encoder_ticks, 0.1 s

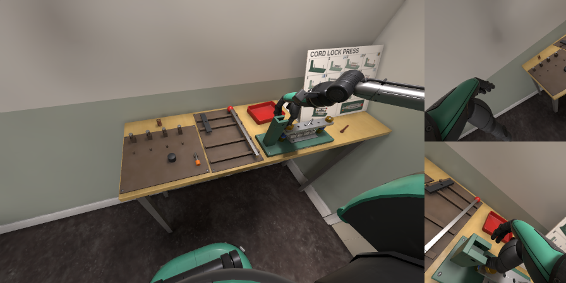R joints 47 99 -52 115 73 -41 30, 471 -428 99, 0 1 -100, 100 -3 0, 38, tips 20 18 125, 24 72 125, 6 71 125, -9 40 66, -21 39 59. L joints 94 101 -41 129 101 -92 32, 351 350 370, 0 0 -100, -100 0 0, 96, tips 15 12 123, 21 -106 124, 4 -106 125, -13 -107 122, -28 -104 102. Torso joints 220. Base. Head -18 42. Camera 144 -25 479, 60 -23 -77, -31 -95 5
2584,3170,1455,3352,2879,1584,2387,38,20,18,125,24,72,125,6,71,125,-9,40,66,-21,39,59,3117,3193,1586,3514,3194,1005,2409,96,15,12,123,21,-106,124,4,-106,125,-13,-107,122,-28,-104,102,220,0,0,2048,1843,2526

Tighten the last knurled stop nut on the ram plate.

2583,3169,1456,3320,2908,1594,2343,31,14,26,124,24,73,125,6,71,125,-9,40,66,-21,39,59,3117,3191,1588,3516,3194,1003,2411,96,15,12,123,21,-106,124,4,-106,125,-13,-107,122,-28,-104,102,220,0,0,2048,1843,2526
